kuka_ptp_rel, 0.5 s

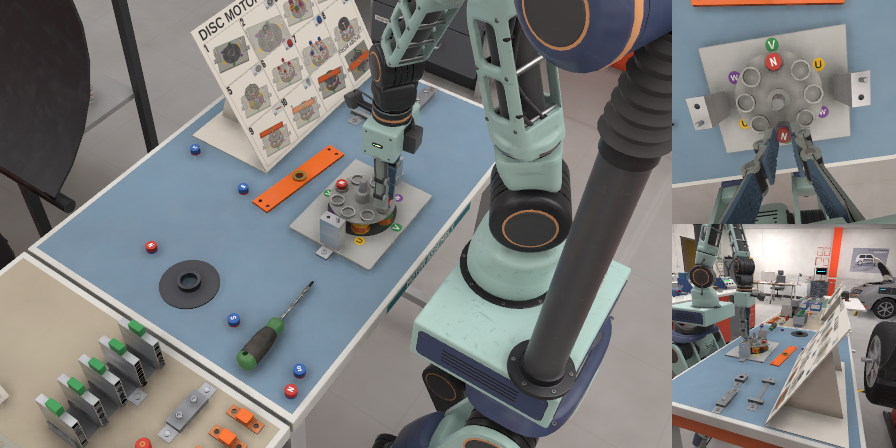R joints -25 13 -46 143 19 29 -43, 301 -90 80, 0 0 -100, 11 -99 0, 18. Torso joints 389. Base. Camera -149 731 1039, 37 -55 -75, -82 -57 1

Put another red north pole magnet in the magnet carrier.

PTP_REL {A1 2.68, A2 2.18, A3 2.66, A4 0.32, A5 3.71, A6 -1.89, A7 -3.43}
GRIP(10.6)
